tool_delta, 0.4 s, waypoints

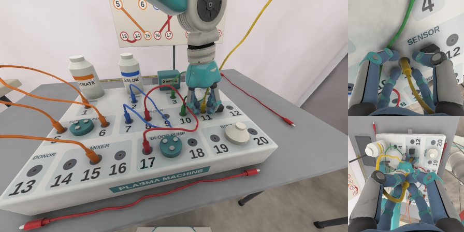R 175 -95 229, -6 96 28, -56 20 -81, 6, tips 0 -10 119, 10 0 120, 0 9 119, -9 0 119. L 85 201 271, 19 98 -4, 81 -13 57, 31, tips 0 22 123, 23 0 123, 0 -22 123, -23 0 123. Base. Head 0 41. Camera 1052, 0 66 75, 100 0 0

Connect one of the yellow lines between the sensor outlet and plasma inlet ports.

R500500501500500500494t500529473i460500453m500461455r539500457 L511489458500500500499t500500500i502500501m500500501r501500500 B500500500
